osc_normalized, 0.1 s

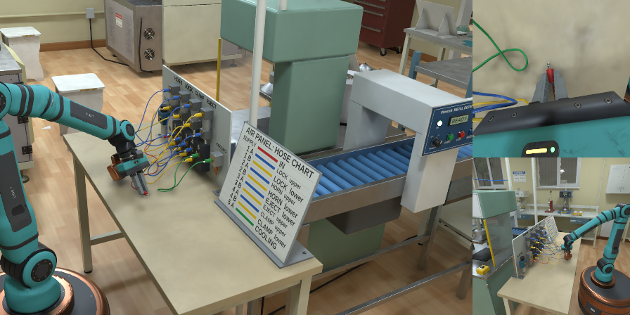R 489 -62 16, 4 -49 -87, -99 -10 1, 12. Camera -535 -1412 984, 67 59 -44, 68 -73 5

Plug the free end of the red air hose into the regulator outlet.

[-0.039, 0.055, 0.069, 0.018, 0.004, 0.014, 1.00]
